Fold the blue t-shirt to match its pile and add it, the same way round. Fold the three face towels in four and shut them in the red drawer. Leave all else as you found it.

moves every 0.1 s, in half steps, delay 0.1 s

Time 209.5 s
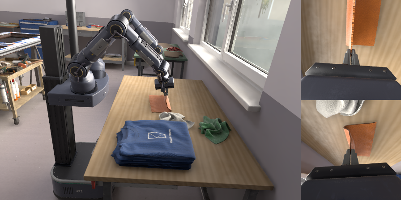C525 R533630550519585549402518507003e460529510 L530632613518597486402519501004e460524638

R547498500501496514500 L529496499500500512500
R549502501501496514500 L531498497500502512500
R547504500500496514500 L531500497500502512500
R536504500500496512500 L524500500501500508500
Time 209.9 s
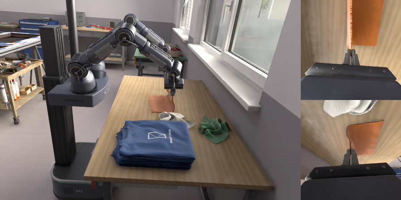C525 R543630550508586550400507504003e470538514 L537631613508599486400508502004e466531637

R512502500499500504500 L508500499500500502500
R488500498499502492500 L490500498499500494500
R464496500499504484500 L472498499500498486500
R447496499500506480500 L460500499501498482500
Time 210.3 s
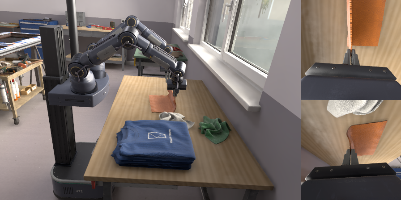C525 R545630550508586550400507503003e473542515 L538632612509599486400509501004e468533637

R445498498500504480500 L458504499499498484500
R450502497499502484500 L460508497499498484500
R454510498497502485500 L462514497499496484500
R456518498497502483500 L462518497499496486500
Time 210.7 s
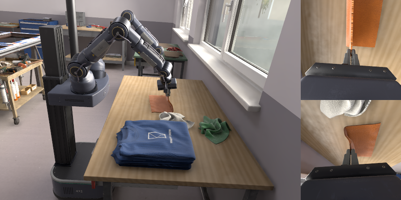C525 R532631549523585548403522506003e461530509 L528634612523596486403523499004e459524638

R458524499497502483500 L464520498500496486500
R460526499497502485500 L466524498500496486500
R460526499497500485500 L468524498499496486500
R462528499496500487500 L468526498498496487500
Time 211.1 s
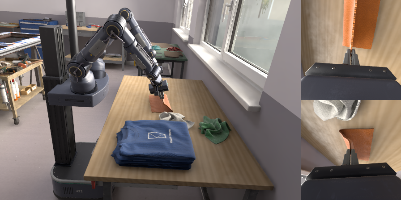C525 R525636549532583546406533507003e458529504 L522638611532594486405532496004e457522636

R466528498498500487500 L470526497498496489500
R466532498500500488500 L470530499498496489500
R470532499500500490500 L474530497500496488500
R474530499498500489500 L478530500500496488500
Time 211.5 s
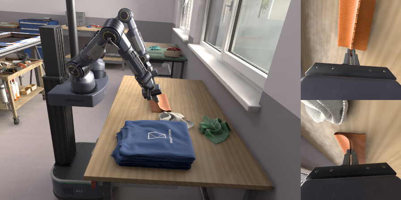C525 R517644549540580545409542506003e456535492 L515646611542590486409541493004e458522630

R478528500499500492500 L480528498499498492500
R482528501501500494500 L482526499499500494500
R484528499501500494500 L486524500499500494500
R486526500499502496500 L487522502499500494500
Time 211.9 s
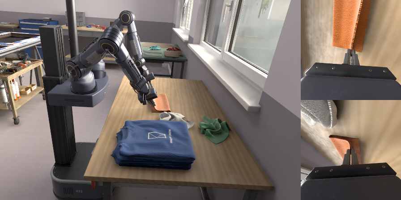C525 R513650548544578545411546506003e456542485 L512651611547587486412546492004e460525627

R490520500499502496500 L492516501e515516497
R494514501 L496512501501500496500e511512498
hold
R498502500
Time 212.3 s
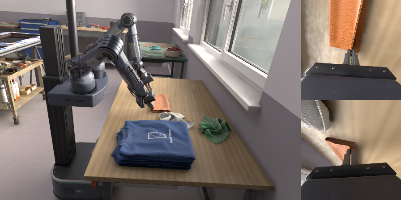C525 R512654548546577544413548507003e457549480 L511655611549586486413549492004e463528625

L498498502
hold
R498500502500500502511 L498498502500500500511
R494500501497500506500 L496498501499500506500
R490500500494498511523 L490498500500500512522
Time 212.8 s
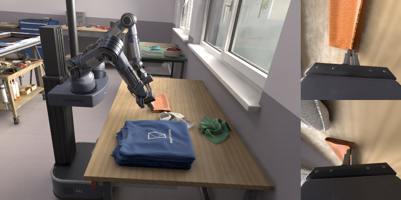C525 R512654548546577545413548507003e457549480 L511655611549586486413549492004e463528625

R484500499493496517500 L480498500501500516500
R476498498492496523522 L471498501500502520524
R468496496489496527500 L461498503499502526500
R468494494487496526504 L458498507499502530503
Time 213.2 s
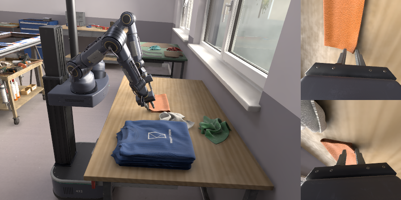C525 R508654548533585541406535502029e460536497 L506654611537592486407536492030e461526629

R476484498484492520500 L465484512499504526500
R486470501481486513503 L478468522498506520503
R487456506480480509500 L483450529495506517500
R490448510481478505500 L485440536495506515500
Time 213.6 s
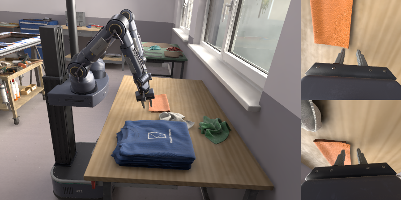C525 R503650547518593533403522491036e458524517 L500650614519597484402518495036e456522641

R495454517482474501500 L490444543496506509500
R502462523484470499500 L495450548495504505500
R509468532486466498500 L498452557493502505500
R513472539487466496500 L501454563493502505504
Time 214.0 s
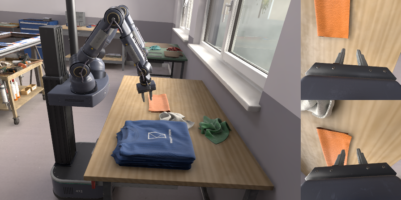C525 R503641551512596524406519472036e454519527 L498639622512597481401512498036e449518651

R518476546487466496500 L504456568493504505500
R522480549486466498500 L506458568495504505500
R520488548486468498500 L507462564495504503500
R518494548488466498503 L508464560493502503500
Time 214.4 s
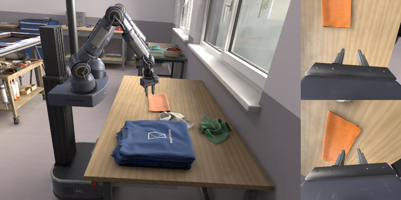C525 R507636560509598517417517447036e453518537 L500629637508597476400508500040e441517662

R516498550490464498500 L509464563493500505500
R514500549490466498500 L511466561495500505500
R513502553490466500500 L511466563495502503503
R514504555492466501500 L513468563493502503500
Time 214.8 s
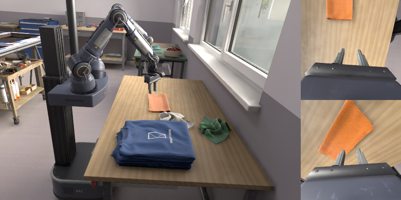C525 R511636571507599510434512426036e455521546 L502622651504596471400505501040e438517667

R516504556492464501500 L515468562493500503500e510510512
R516504556492464499500 L514472555493500503504
R516506558492464499500 L513472551495500503500
R514508557492466501500 L512476547495500505500
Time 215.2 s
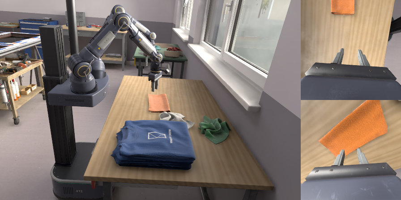C525 R515637584504600505456506410039e459527555 L506615664502594466400503501044e438519670

R513508555490466500500 L511480539493500503500
R513512553489468502500 L511484528494502501500
R511518555491470504500 L508486522494502501500
R513528555489472504500 L509486520496500501500
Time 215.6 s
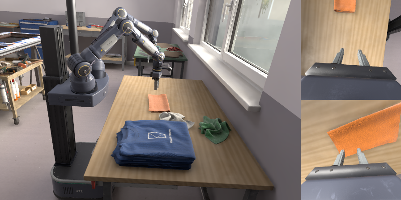C525 R519639598502600497483498401039e464537566 L509610674499592461400500502044e442523674

R511532553489474504500 L507490516496498499500
R508534548491474504500 L506490511494500499500
R505522529496484501500
R501508508498494500500
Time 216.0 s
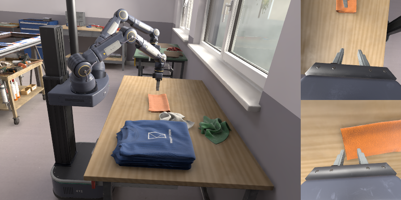C525 R521646608499600490501490400039e467548574 L511609677499591458400500502044e443525675

hold
hold
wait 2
L498498498
L499498496
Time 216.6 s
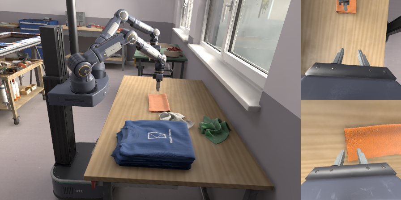C525 R522647609500599489504489401039e467549575 L511609677499591458400500502044e444525676

hold
hold
hold
R494508499498500500500
R490518500496500499497
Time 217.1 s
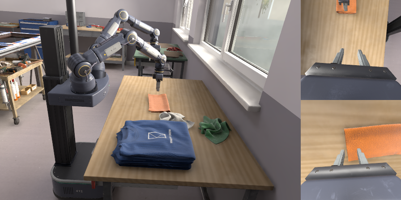C525 R522647609500599489504489401039e467549575 L511609677499591458400500502044e444525675

R488526500496502499500
R488530498494502499500
R491530496
R494526497496500499500
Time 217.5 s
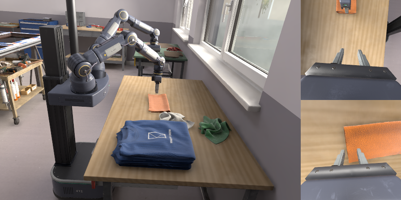C525 R520652610500599486503486401036e467552578 L511609677499591458400500502044e444525675

R498520498
R498516500
R498512498
R498506498
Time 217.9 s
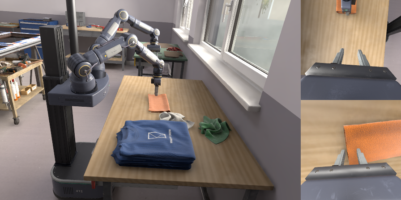C525 R519658610500599484503484401036e467556580 L511609677499591458400500502044e444525675

hold
hold
R499498496500500500493
R499498494500500500487
R497500493
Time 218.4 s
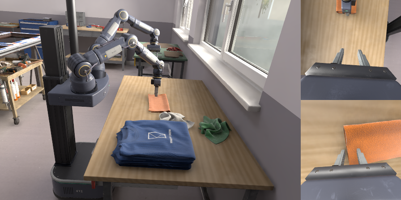C525 R519658609500599484503484401036e467556580 L511609677499591458400500502044e444525675

R497500493500500500490
R497500493
R499500492500500500490
R499500492500500500490
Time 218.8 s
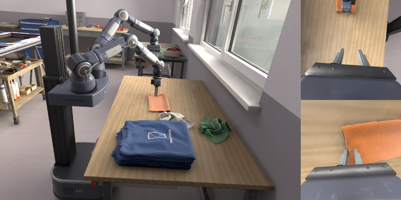C525 R519658608500599484503484401019e467556579 L511609677499591458400500502044e444525675

R497502491498500500496
R497502491
R497504491498500502495
R497504491500500502495
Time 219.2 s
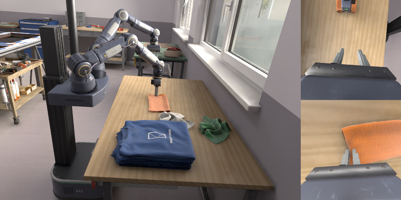C525 R519658607500599483503483401010e467555579 L511609677499591458400500502044e444525675

R496506491
hold
R497506493498500500500
hold
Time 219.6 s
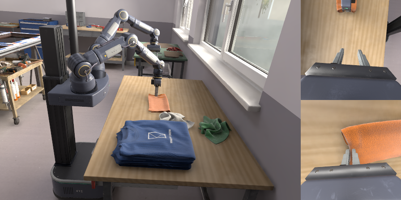C525 R520658607500599483503483401008e468555578 L511609677499591458400500502044e444525675

hold
R497496495504500501500
R495484493508500501500
R496470491512500500500
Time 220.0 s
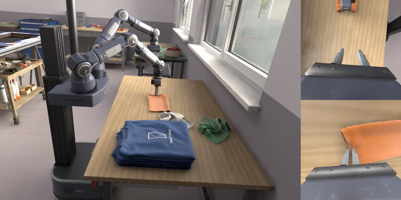C525 R520657606500599484503484401006e467554578 L511609677499591458400500502044e444525675

R497458491514500499500
R498454487516500501500
R499456482516500501500
R500460476514500500490
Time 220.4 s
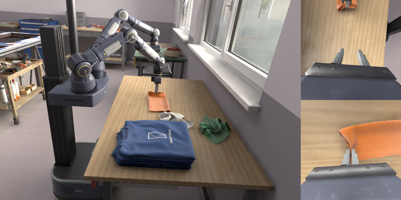C525 R519650604500600494503494400005e467545571 L511609677499591457400500502044e444525675

R499460471514500500500
R500462467516500501500
R500464464516500499500
R499472461514500499500
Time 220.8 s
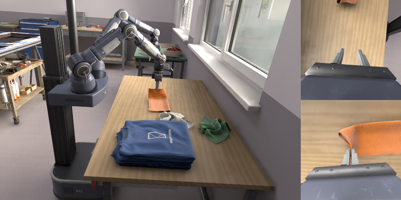C525 R520641599500600505503505400004e467537560 L511609677499591457400500502044e444525675

R499476459514500500500
R500480457516500501500
R500484457516500501500
R500486455514500500500
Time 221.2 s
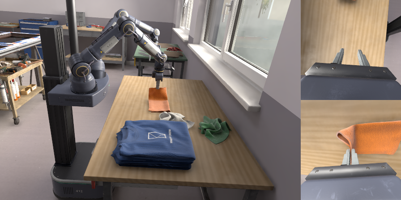C525 R520636590500599516503516401004e466531547 L511609677499591457400500502044e444525675

R500486453514500500500
R500488453514500500500
R500494453514500500500
R500498453514500499500
